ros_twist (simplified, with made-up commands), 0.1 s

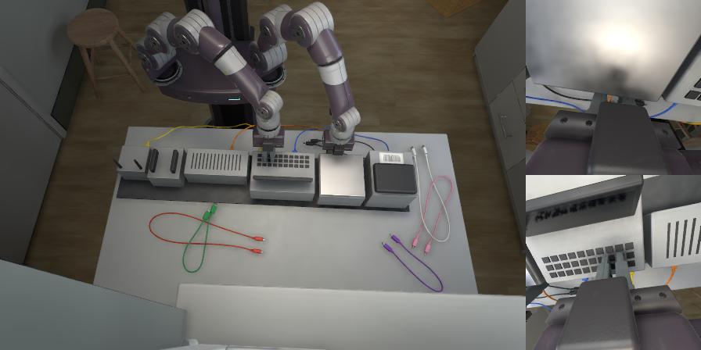R 387 203 96, 23 1 -97, -1 -100 -1, 13. L 343 423 46, 0 0 -100, -1 -100 0, 23. Base. Camera 917 229 1139, -41 -4 -91, -5 100 -2

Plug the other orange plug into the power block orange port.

right_twist: {linear: {x: -0.025, y: 0.001, z: 0.095}, angular: {x: -0.01, y: 0.02, z: 0.00}}
right_gripper: {position: 0.012}
left_twist: {linear: {x: 0.003, y: 0.004, z: -0.007}, angular: {x: 0.00, y: 0.00, z: 0.00}}
left_gripper: {position: 0.024}
cmd_vel: {linear: {x: 0.000, y: 0.000}, angular: {z: 0.00}}
